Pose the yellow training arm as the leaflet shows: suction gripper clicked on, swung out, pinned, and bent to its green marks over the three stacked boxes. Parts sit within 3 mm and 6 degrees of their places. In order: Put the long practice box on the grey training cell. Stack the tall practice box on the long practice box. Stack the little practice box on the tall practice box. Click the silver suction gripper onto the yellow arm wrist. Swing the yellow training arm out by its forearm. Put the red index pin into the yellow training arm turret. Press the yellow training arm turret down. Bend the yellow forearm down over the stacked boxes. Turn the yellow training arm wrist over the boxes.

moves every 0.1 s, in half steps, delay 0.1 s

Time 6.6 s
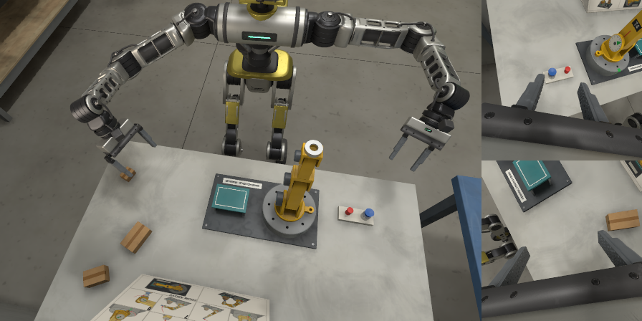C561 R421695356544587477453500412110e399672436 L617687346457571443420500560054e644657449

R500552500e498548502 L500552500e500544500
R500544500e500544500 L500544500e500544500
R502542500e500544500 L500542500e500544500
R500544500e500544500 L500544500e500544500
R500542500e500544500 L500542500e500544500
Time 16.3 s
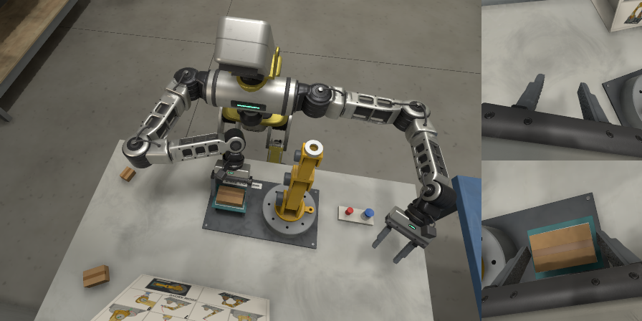C561 R488722337491586451402500519106e420674359 L601710287454571446424500565054e634680388

R427462462493492497500
R410486451491490498500
R401502447492490500500
R399510448492490500500e412532581
R397510448489490498500e422532586
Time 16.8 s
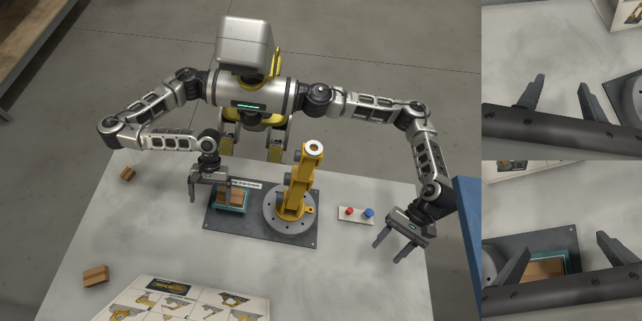C561 R467716326496583445401502510106e397675376 L601710287454571446424500565054e634680388

R397510448487488499500
R399512448485486499500
R400514450485486499500
R398514452485488499500
R398514452485488499500
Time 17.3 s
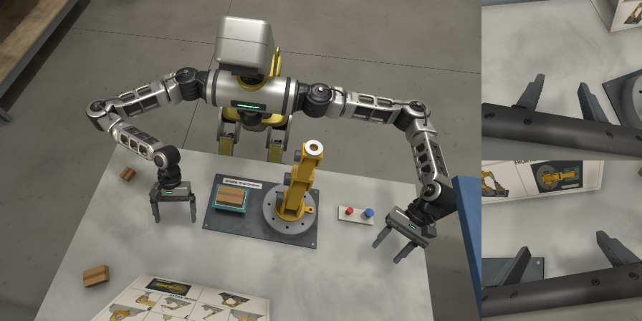C561 R440720312504576435400504498106e384682397 L601710287454571446424500565054e634680388

R400516450483486498500
R400516450483484498500
R400516452484486500500
R401516454484486500500e495500515
R400518452484486500500e500502500
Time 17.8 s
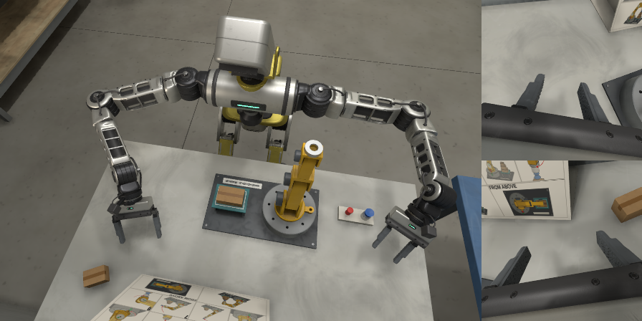C561 R414724299514566426401504485106e380684407 L601710287454571446424500565054e634680388

R400514450482486500500e504518491
R402514449482486500500e509530477
R400516452482486500500
R411512455484488502500
R430510463488490501500
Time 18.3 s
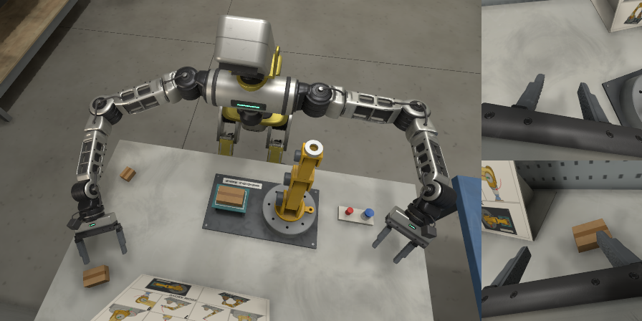C561 R387728285524554419404502472106e384692400 L601710287454571446424500565054e634680388

R457506475492492500500
R481504490
R496500499499500502500
hold
R500500500
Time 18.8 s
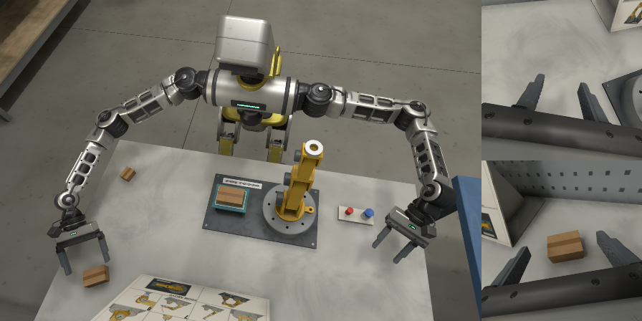C561 R379729281528550418405500468106e386695395 L601710287454571446424500565054e634680388

R503508495500500500486
R505524486
R509540477
R510546473
R508544473
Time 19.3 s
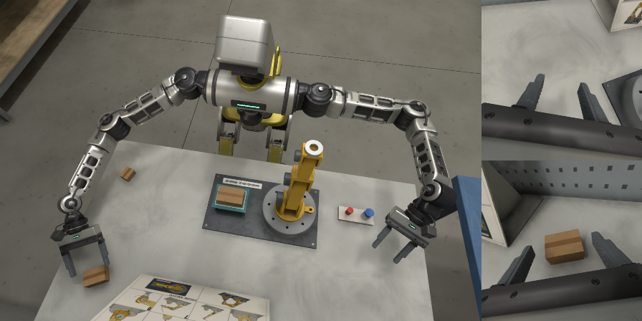C561 R380735278528550418405500468092e390698389 L601710287454571446424500565054e634680388

R507540478
R506528484
R503512493
hold
hold
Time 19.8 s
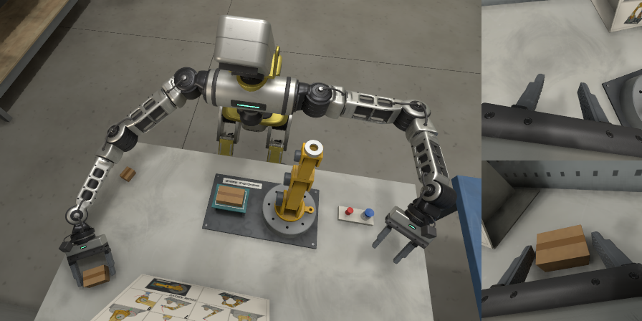C561 R382742274528550418405500468092e394701384 L601710287454571446424500565054e634680388

R500500500500500500460
R500500500500500500460
R500500500500500500460
R500500500500500500490
R500486500500502500490
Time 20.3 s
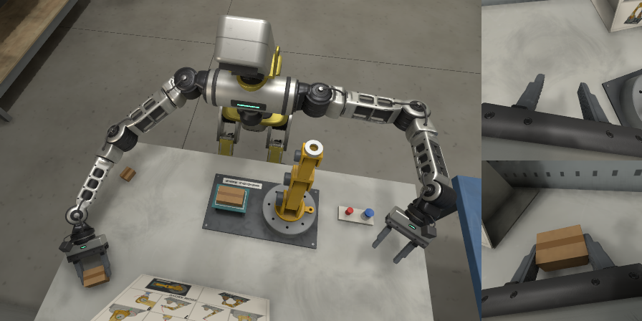C561 R382742274528550418405500468064e394701384 L601710287454571446424500565054e634680388

R502460501500506500490
R516440506500510500500
R543440516500512500500
R563448524500512500500
R570456526500510500500
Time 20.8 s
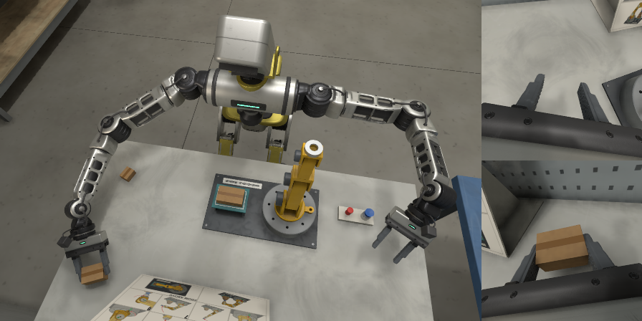C561 R388731276521550416403499476064e386692394 L600710287454571446424500565054e634680388

R572462526500510498500
R570468526501510498500
R568468527501510498500
R568468527500510498500
R577464529500512498500e497492507
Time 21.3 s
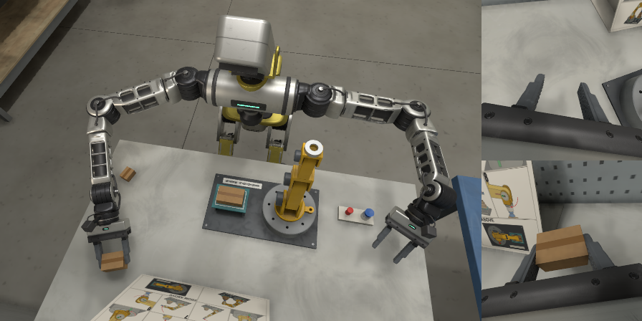C561 R406721284513550415401500485064e382683400 L601710287454571446424500565054e634680388

R583458530500514500500
R586452531500514500500
R586456533500514498500
R586456533500514498500
R588456533500514500500e518486455
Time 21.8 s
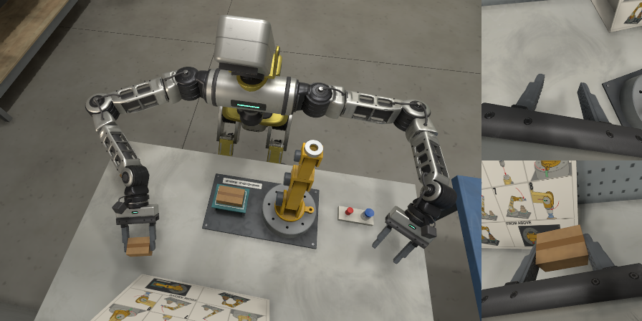C561 R428710292503550413400500497064e384682397 L600710287454571446424500565054e634680388

R588454534500514500500e526476446
R588456534500514500500
R588458534500514500500
R588456533500514500500
R586458533502514500500
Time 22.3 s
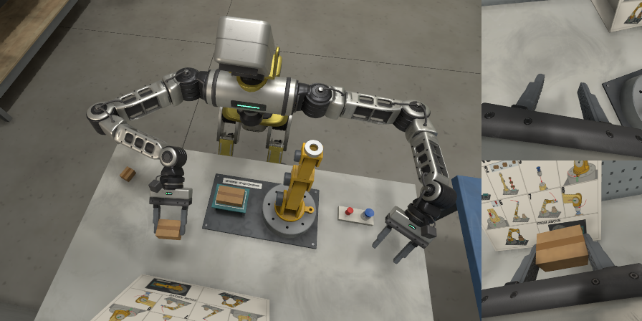C561 R451698302492549413400500510064e394676380 L601710287454571446424500565054e634680388

R584458533502514501500
R571466528500512502500e564460442
R552474520500508500500e552466461
R527486510e532488478
Re511496493
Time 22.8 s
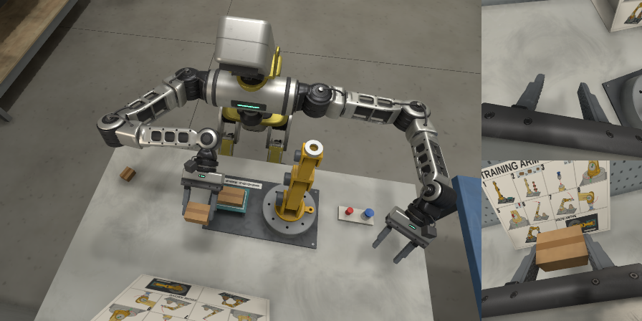C561 R469689309483550415402500520064e408668367 L601710287454571446424500565054e634680388

R500500500500500500500
hold
B498500500
B490500498
B475500495
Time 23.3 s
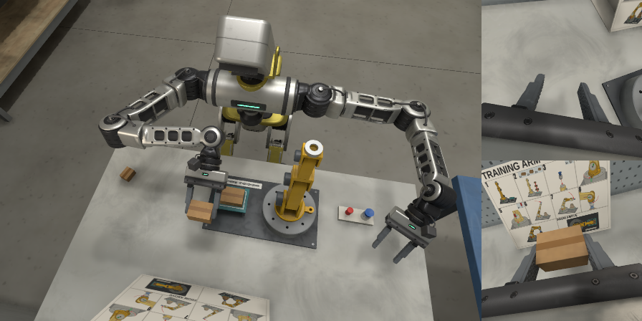C561 R470689310483550415402500520064e408667369 L601710288454571446424500565054e634680389

B460500492
B452500490
B455501490
B466501493
B483500497
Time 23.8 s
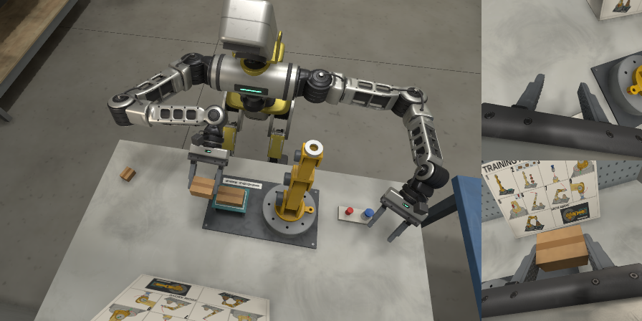C561 R470689332480550416403500523064e411668393 L600709306452570447426500567054e637680406

B497500506
B503500518
B502500526
R502498501 B500500520
hold
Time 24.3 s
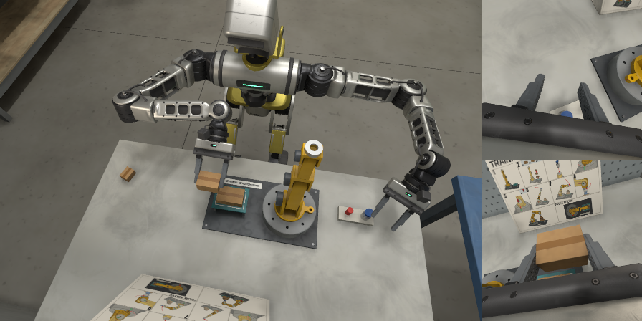C561 R477689332484550415402500518064e414668388 L608710312455571445423500563054e640680414

hold
hold
hold
hold
R509520504
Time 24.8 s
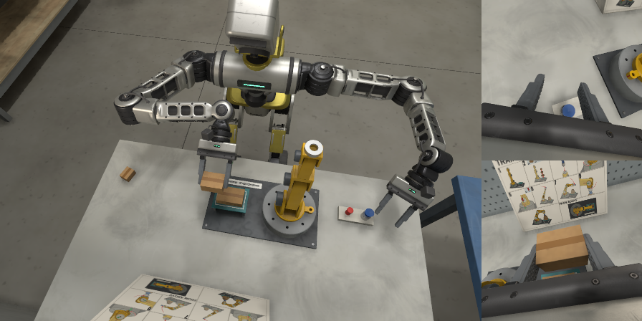C561 R477689332485550415402500518064e414667388 L608710313455571445422500563054e640680414

R521542510
R534564513
R538576516e538508476
R538582516e542494477
R534576515e542486479
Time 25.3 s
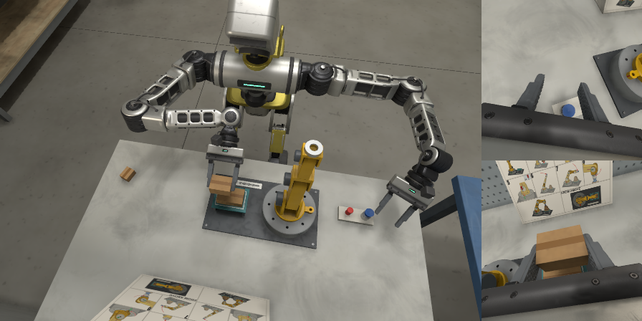C561 R484703335484550415402500518064e422671383 L608710313455571445422500563054e640680414

R522564510e535486484
R509550504e525496491
R502528502
hold
hold
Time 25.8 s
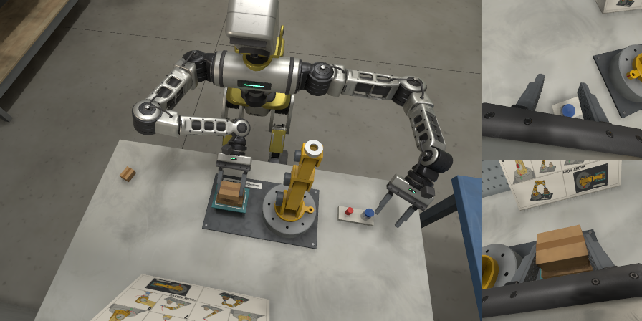C561 R488716336485550415402500518064e427670380 L608710313455571445422500563054e640680414

hold
hold
hold
R500500498
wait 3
R500510500500502500500
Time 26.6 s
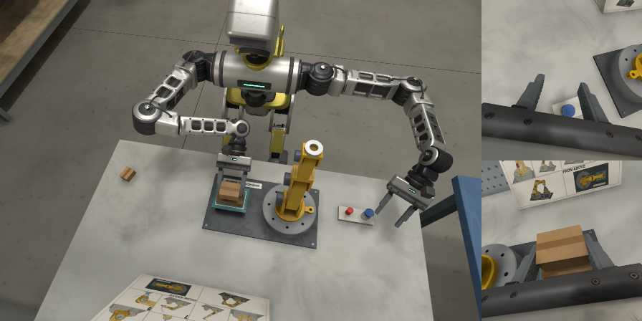C561 R488716336485550415402500518064e427670380 L608710313455571445422500563054e640680414

R498520500
R498518500
R500512500
hold
hold
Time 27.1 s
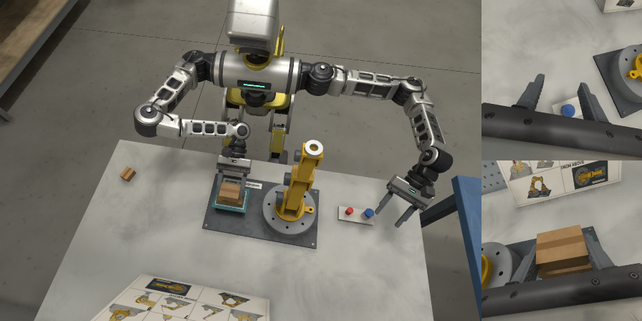C561 R488720336484550415402500519064e428672380 L608710313455571445422500563054e640680414

R500502500500500500518
hold
hold
hold
R500494500
R500470500
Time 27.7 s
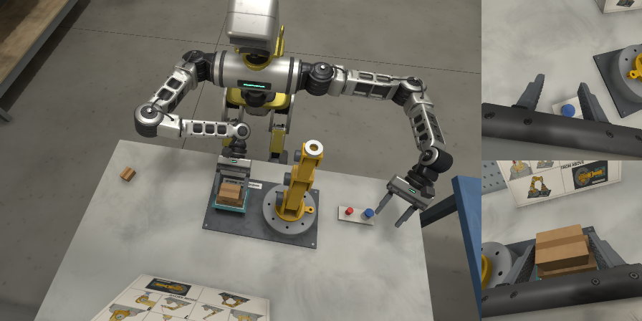C561 R488720336484550415402500519082e428672380 L608710313455571445422500563054e640680414

R496442501502500500500
R477430505509504496500
R451434509517508494500
R421460513523510493500e425472553
R400490519529512490500e412492566
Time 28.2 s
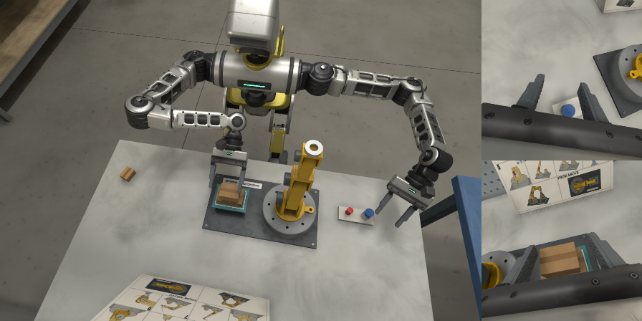C561 R481705337482557420402501522082e417664387 L608710313455571445422500563054e640680414

R389512524530514489500e408508575
R389522526530512489500e419516579
R392528529528512490500e426518583
R394532531527512490500
R395536535525512491500
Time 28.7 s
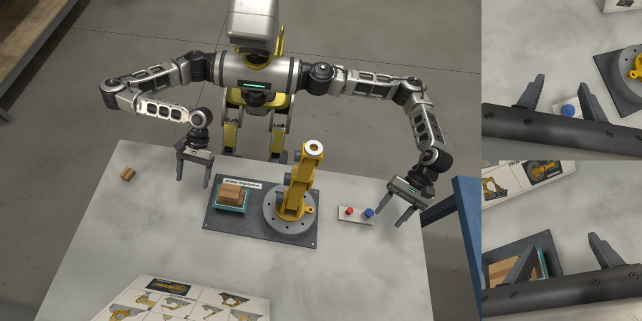C561 R452710344481578441406502533082e395668408 L608710313455570445422500563054e640680414

R397536536523510491500
R398538538521510493500
R398538538519508494500
R400538540519508494500
R401538542517508494500
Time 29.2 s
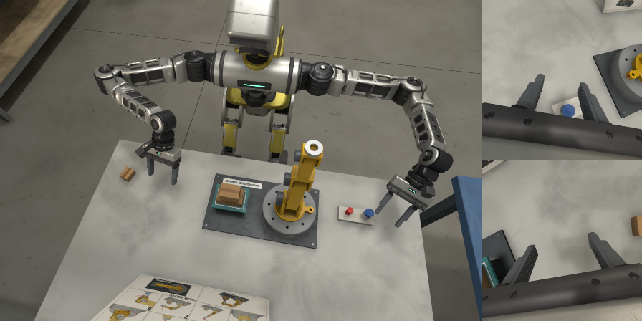C561 R425720354483589459409502542082e385675431 L608710313455571445422500563054e640680414

R401538542515508495500
R401538542515508493500
R401536544515506493500
R405534543513506495500
R422528535510504498500
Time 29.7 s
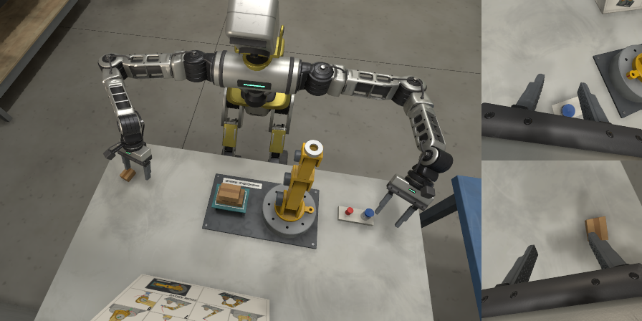C561 R398730365487595473412501547082e383680449 L608710313455571445422500563054e640680414

R442520525508504498500
R468510515
hold
hold
hold
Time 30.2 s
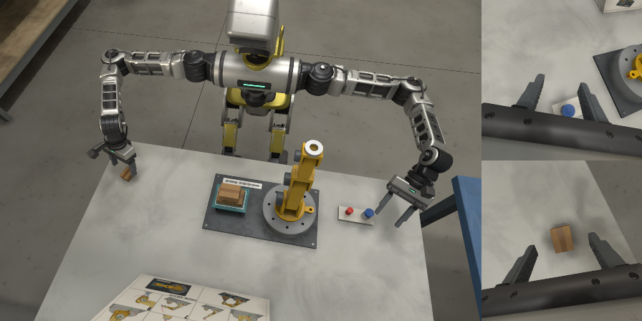C561 R388733369487597477413500549082e383680453 L608710313455571445422500563054e640680414

R499522496500500500480
R497542495
R497550495
R499544496
R500528498500498500500
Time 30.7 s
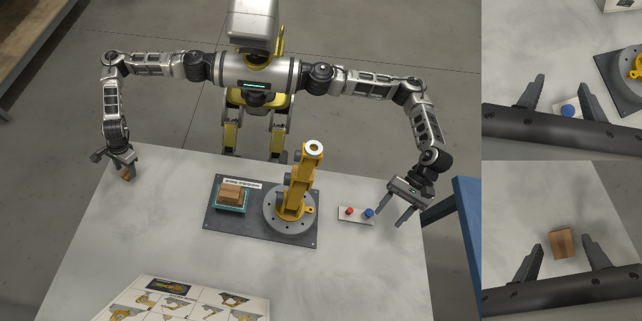C561 R387741368487597478413500550062e383681451 L608710313455571445422500563054e640680414

hold
hold
R500500500
R500500500500500500460
R500500500500500500460
R500500500500500500460
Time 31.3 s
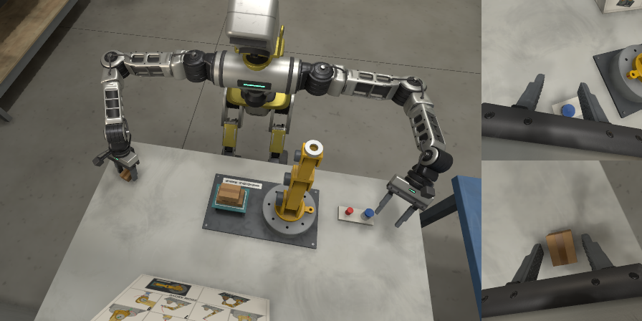C561 R387744368487597477413500549045e383681451 L608710313455571445422500563054e640680414

R500500500500500500465
R500496500500502500500 L500502502
R504472499500510500500 L501516516495500505500
R513446495500518500500 L505534534488500511500
R544440486500526500500 L511548553483502518500
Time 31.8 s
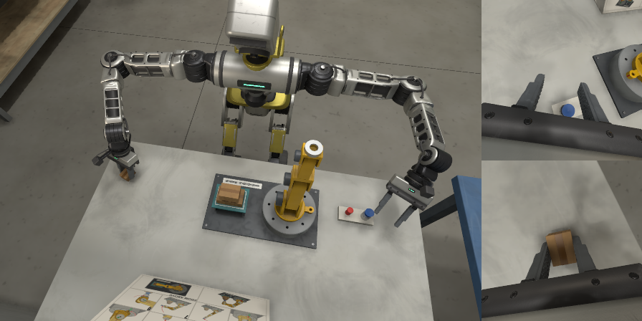C561 R388740368486597478415500553034e383681450 L608712315454568443422500563054e641680420

R577448475500532500500e500482445 L513558563478504521500e504496546
R596460469500534500500e504478423 L518564564476502521500e502506577
R602464468500532500500e508476414 L518566557476500520500
R602468470502532500500 L513560540481500514500
R602468468500532500500 L505546522486502509500
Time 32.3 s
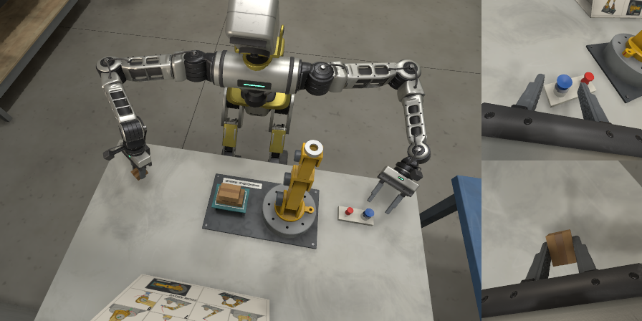C561 R410728361480596482433500575034e385676431 L612728330443547433423499564054e641682436

R602470470500532500500 L502528510
R602468470500534498500
R602468468500534498500e553468403
R604468468500532498500
R604468470500532500500
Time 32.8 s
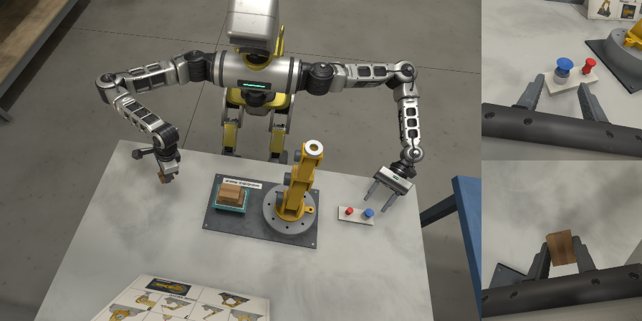C561 R437719353476597489459500591034e398668405 L613733332441542431424500565054e641684437

R602468470500532500500
R602468470500532500500e585454431
R604468470500532498500e594438443
R604466470500532500500e598442452
R602468470500532500500e605452457
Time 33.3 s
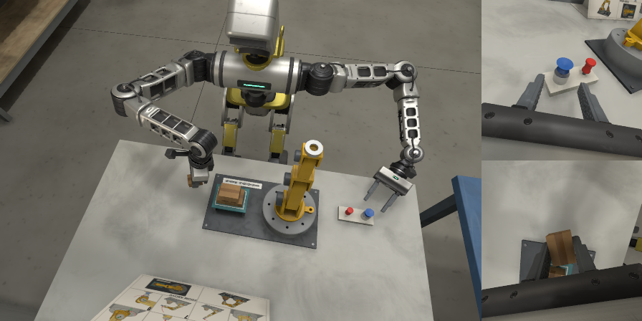C561 R464710346474597497487500599034e422656387 L613733332441542431424500565054e641684437

R600472470498532500500e607458467
R594482472498532498500e606464477
R567502479500528498500e577484486
R536520488500520498500
R513520495500510500500
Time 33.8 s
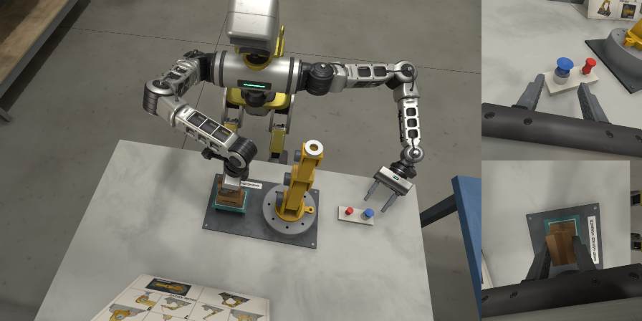C561 R487707339474597504515500599034e444650381 L613733332441542431424500565054e641684437

R504510499500504500500
hold
R498500500
hold
hold
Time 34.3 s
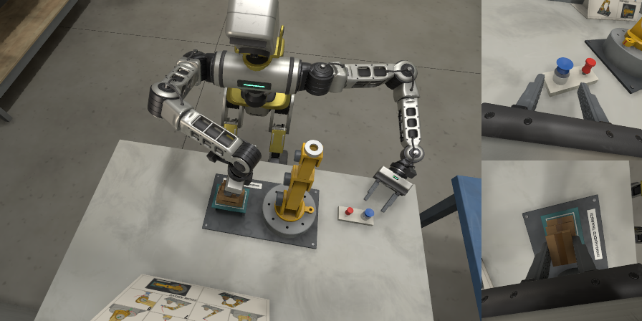C561 R488709339475597505518500598034e445651380 L613733332441542431424500565054e641684437

R500508500
R498518502
R498518500498500500500
R500512500
hold
hold
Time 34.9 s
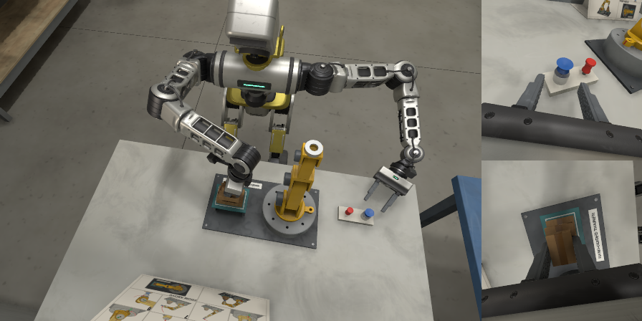C561 R488712339474597504518501598034e444652380 L613733332441542431424500565054e641684437

hold
R500500500 L484510483
L468520466
L463526459
L468524464
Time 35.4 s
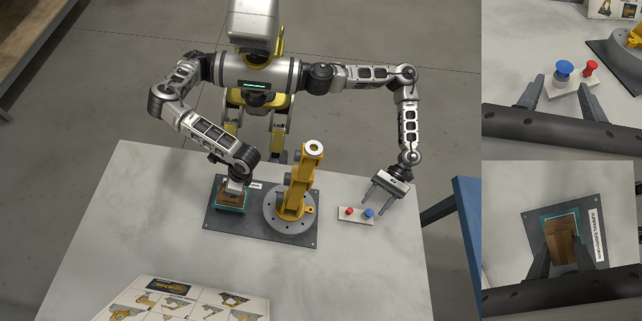C561 R488712339474597504518501598034e444652380 L608736327441542431424500565054e642684430

L479514478
hold
hold
L502500500
hold
R500500500500500500536 L500500500500500500460
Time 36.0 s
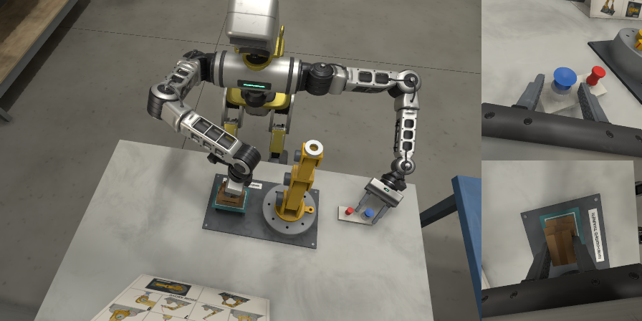C561 R488712339474597504518501598034e444652380 L605738323441542431424500565054e641684426

L500500500500500500460
L500500500500500500460
L500500500500500500490
R500496500 L500496500500500500490
R500474500500496500500 L500474500500500500490
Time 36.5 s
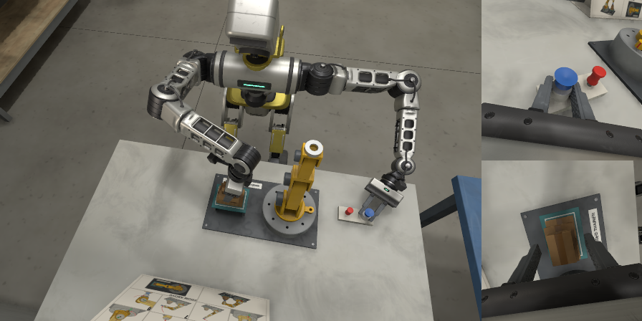C561 R488712339474597504518501598070e444652380 L605738323441542431424500565028e641684426

R500450500500490500500 L496448501500502500500
R498448498500480500500 L484422503498508500500
R498460498502468500500 L472406502498512502500
R492474500502462500500 L456402503498512502500
R488480501502460500500 L444402504498514502500
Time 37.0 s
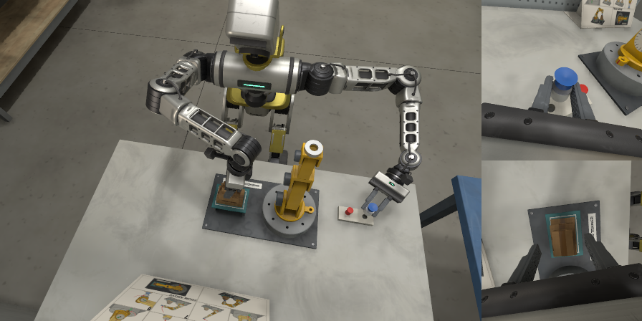C561 R487702339474597500500500600070e443647382 L601720323437541434428500569028e642682430

R484484499500462500500 L442402504498516502500
R482486500500462500500 L446400503498518502500
R480488502500462500500 L449398503498520502500
R478488503502462500500 L453396502498520502500
R478490503502462500500 L458396503498520502500
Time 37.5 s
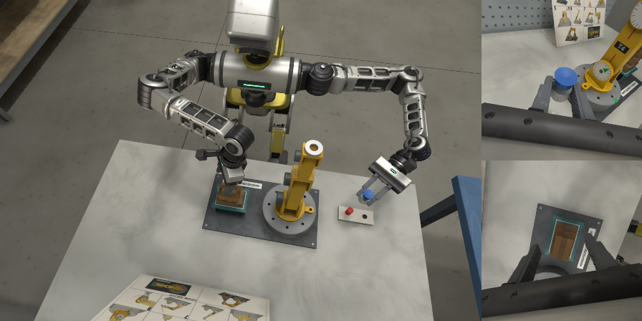C561 R483698339476597492465499594070e436646385 L587694324427540445440500580028e641680424

R478490503502460500500 L460394502498522500500
R478490503500460500500 L460394502498524500500
R476490501500462500500 L460394502498524500500
R478490503502462500500 L460394504498524500500e477474429
R478490503502462500500 L460396504498524500500e473466430
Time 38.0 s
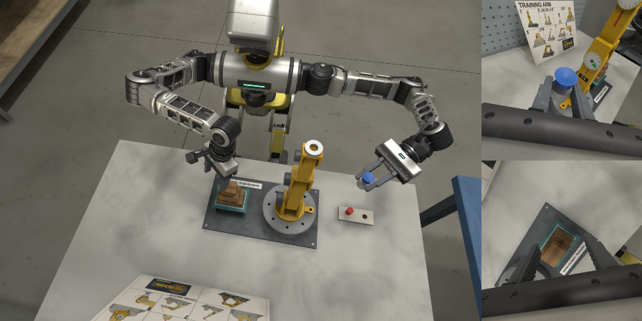C561 R477695340480597485434499575070e427646389 L576666325417539460457501590028e638677407

R478490505500462502500 L456398503498526500500e463454424
R477490505500462502500 L452400504500528500500e455452422
R478488503502462500500 L444402508500530498500
R478490503502462500500 L439408509500532498500
R478492503502462500500 L428416509500532498500
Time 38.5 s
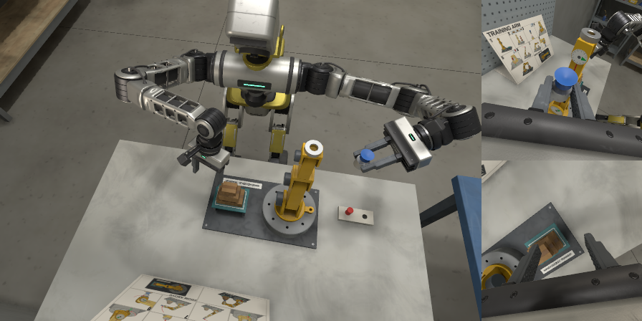C561 R471692341487597480412498547070e418648393 L563639327410540483482501598028e625663386

R478490505500462500500 L419424511502534498500
R478490505500462500500 L409438515502534498500
R477490505502462500500 L407454516502532498500
R478490505502462500500 L425480512502526498500
R480490504500464500500 L451502509500516500500
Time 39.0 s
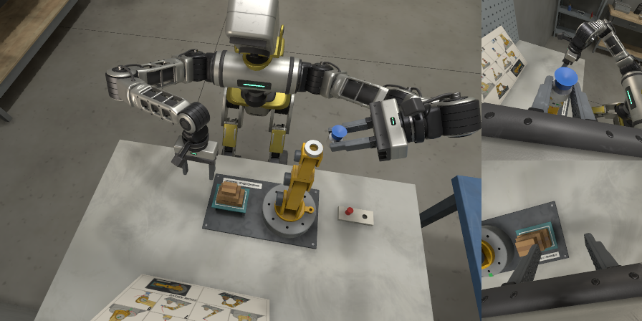C561 R465689342495597477401498514070e411651397 L541623330410542512513500599028e603650372

R488494503500476500500 L478508503500508500500
L494504501
hold
hold
hold
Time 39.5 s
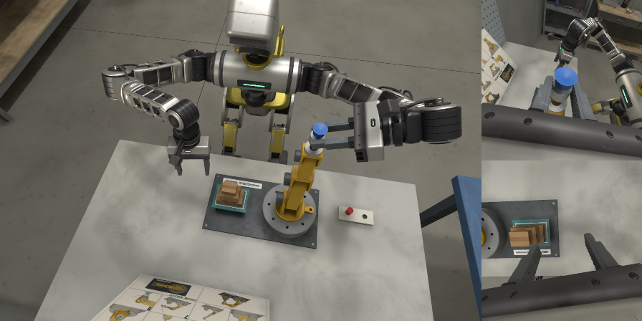C561 R463688342498597477400498499070e409652399 L536624331411542517518500598028e601650371

hold
L502510500
L503520497
L503522497502500502500e515512503
L500518500e513510503
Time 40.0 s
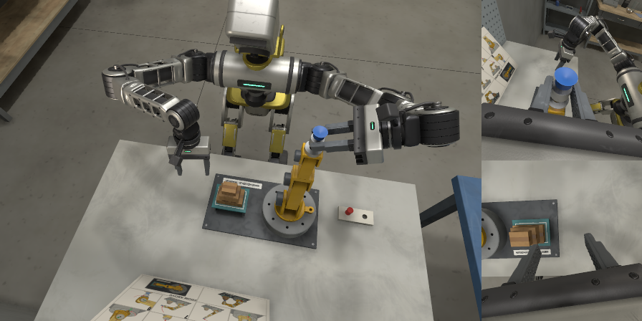C561 R463688342498597477400498500070e409652398 L537627330411542517518499598028e603652371

L500518500500500500500e513510503
L500518500
L500520500
L500524500
hold
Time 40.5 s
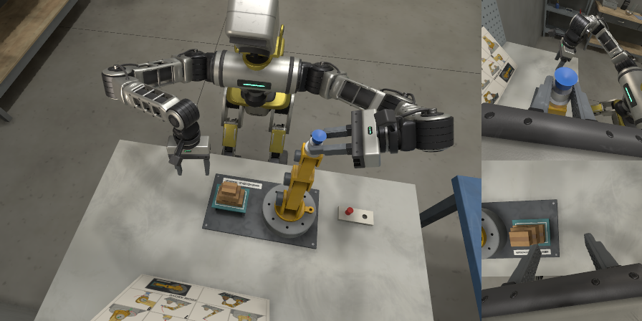C561 R463688342498597477400498500070e409652398 L537629331410540516518501598029e606655372

hold
hold
L501516496
L501508496
L501502496
L502496498
